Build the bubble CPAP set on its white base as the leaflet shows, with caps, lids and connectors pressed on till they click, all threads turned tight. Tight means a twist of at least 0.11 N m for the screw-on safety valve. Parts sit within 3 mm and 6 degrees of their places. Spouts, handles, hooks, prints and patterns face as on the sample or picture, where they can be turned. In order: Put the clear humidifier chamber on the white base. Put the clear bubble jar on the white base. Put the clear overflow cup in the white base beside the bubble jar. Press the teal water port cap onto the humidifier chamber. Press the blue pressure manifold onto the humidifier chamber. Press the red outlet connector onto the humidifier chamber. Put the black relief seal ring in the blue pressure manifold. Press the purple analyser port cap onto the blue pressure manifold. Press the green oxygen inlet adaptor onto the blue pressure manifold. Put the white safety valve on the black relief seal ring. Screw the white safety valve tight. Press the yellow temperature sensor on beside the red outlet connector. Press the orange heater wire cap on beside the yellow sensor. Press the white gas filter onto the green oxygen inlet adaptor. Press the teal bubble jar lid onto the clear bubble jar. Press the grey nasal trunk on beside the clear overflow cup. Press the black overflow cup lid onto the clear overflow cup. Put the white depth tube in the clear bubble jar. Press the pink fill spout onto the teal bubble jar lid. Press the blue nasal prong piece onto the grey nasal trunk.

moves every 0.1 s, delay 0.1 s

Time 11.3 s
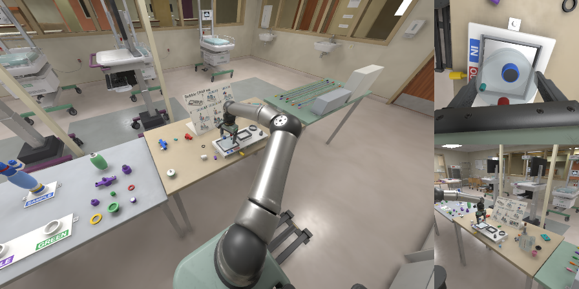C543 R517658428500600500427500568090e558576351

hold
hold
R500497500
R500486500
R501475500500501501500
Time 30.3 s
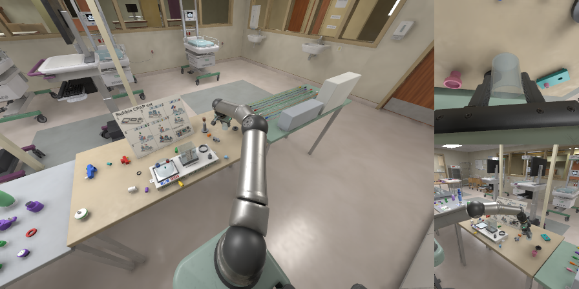C543 R516655465524589538421495561047e536582361

R495479460494526509500
R493484464494526508500
R492488467494527507500
R490491469494527506500
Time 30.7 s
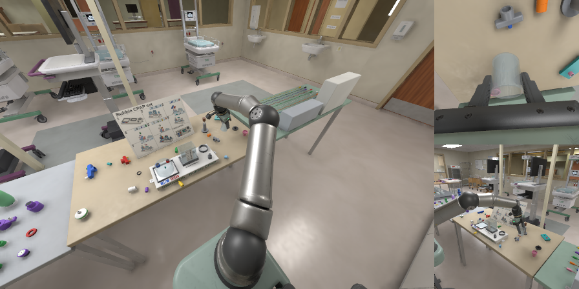C543 R514645447522595523451491587047e539569354

R488494471495527505500e496493497
R487496473495527504500e496496498
R487497475494527503500e493497500
R485499476494527501500e490497501
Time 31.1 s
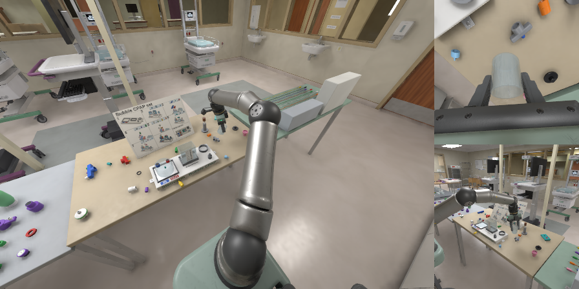C543 R509641434521598506491495600047e538564352

R484500477494527500500
R484501478494527499500
R484503480494526498500
R482505482494526497500
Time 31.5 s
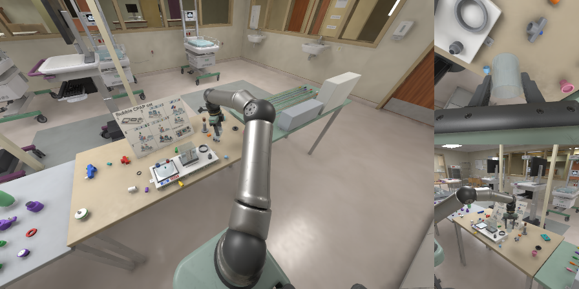C543 R502641423519598489533504594047e533563352

R480507484494526496500
R479508486494526495500
R478510489494526494500e484516511
R477513492494525493500
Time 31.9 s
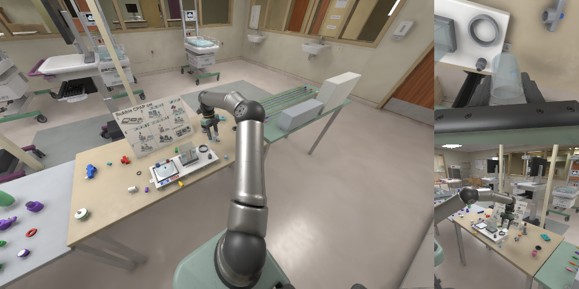C543 R494644416517595473568508573047e526566355

R475516495494524492500
R474516497494523492500
R478515500495519493500
R483513501496514494500
